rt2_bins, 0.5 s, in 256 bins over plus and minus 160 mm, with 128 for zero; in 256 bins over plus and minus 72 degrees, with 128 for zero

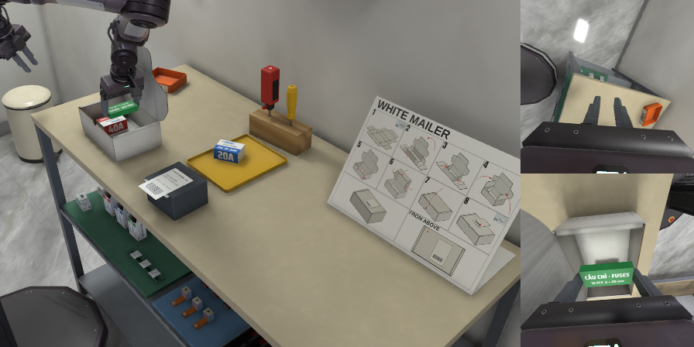R 414 -175 127, 14 34 -93, -93 38 0, 88. L 441 220 157, 39 -12 -91, 92 1 39, 24. Base. Camera -609 -1214 886, 71 40 -58, 49 -87 1

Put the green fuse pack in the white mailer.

0 139 149 55 128 128 128 55 128 128 128 128 128 128 199 128 128 128
